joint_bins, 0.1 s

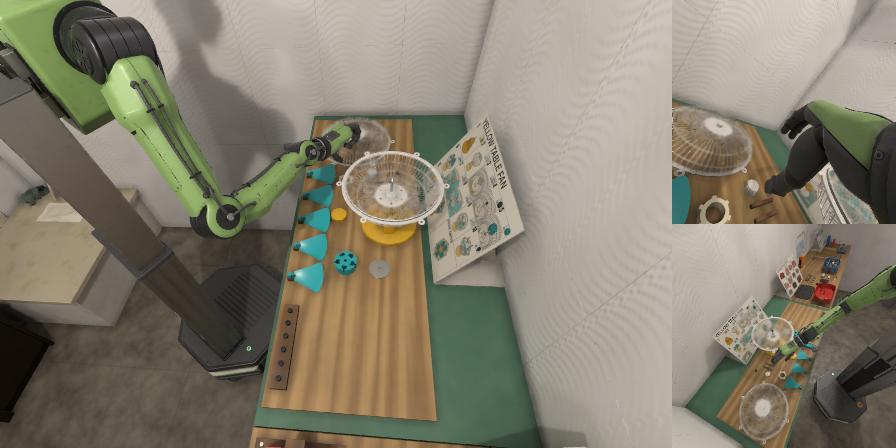R joints -15 32 104 -21 32, 499 -326 185, 53 -5 -85, 84 -4 53, 74, tips 15 2 125, 23 91 126, 6 91 125, -10 40 66. Torso joints 929. Base. Camera -152 -857 887, 44 42 -79, 62 -78 -7

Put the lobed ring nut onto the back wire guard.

134 120 123 116 126 196 128 128 128 128 128 128 128 128 128 128 128 128 128 128 128 128
